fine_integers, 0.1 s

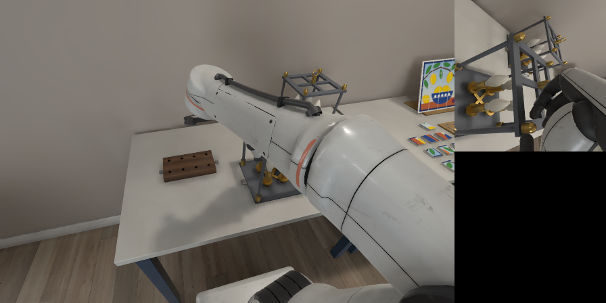R 425 -95 1083, -27 -39 -88, 76 -65 5, 16, tips 24 39 155, 25 92 157, 9 61 98, -14 59 85, -31 57 77. Base. Head -14 43. Camera 21 136 1496, 71 -18 -68, -25 -97 0
42472,-9494,108345,25698,11646,-6173,1603,2431,3944,15468,2459,9236,15668,902,6118,9830,-1395,5858,8495,-3090,5660,7685,0,0,0,-2498,7499

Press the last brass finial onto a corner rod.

42464,-9488,108377,25698,11646,-6174,1515,2438,4011,15517,2458,9293,15667,902,6185,10460,-1396,5533,8999,-2951,5485,8199,1,-9,2,-2496,7500
